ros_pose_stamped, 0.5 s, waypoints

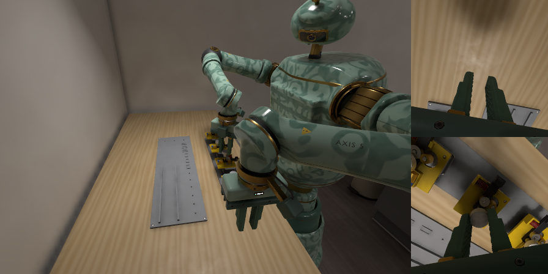R 377 5 101, 0 0 -100, -77 64 1, 23. L 429 365 147, 0 -1 -100, 100 0 0, 18. Base. Camera 567 620 495, -16 -87 -47, -99 17 1
right_pose: {position: {x: 0.3770, y: 0.0047, z: 0.1012}, orientation: {x: 0.423, y: -0.906, z: -0.003, w: 0.001}}
right_gripper: {position: 0.0231}
left_pose: {position: {x: 0.4292, y: 0.3652, z: 0.1469}, orientation: {x: 0.706, y: 0.708, z: -0.002, w: 0.002}}
left_gripper: {position: 0.0183}
base: {forward: 0.0000, left: 0.0000, turn_left: 0.000}

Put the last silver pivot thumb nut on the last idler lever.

right_pose: {position: {x: 0.3773, y: 0.0041, z: 0.0957}, orientation: {x: 0.422, y: -0.907, z: -0.002, w: 0.000}}
right_gripper: {position: 0.0130}
left_pose: {position: {x: 0.4292, y: 0.3655, z: 0.1467}, orientation: {x: 0.706, y: 0.708, z: -0.002, w: 0.002}}
base: {forward: -0.0001, left: 0.0000, turn_left: 0.000}
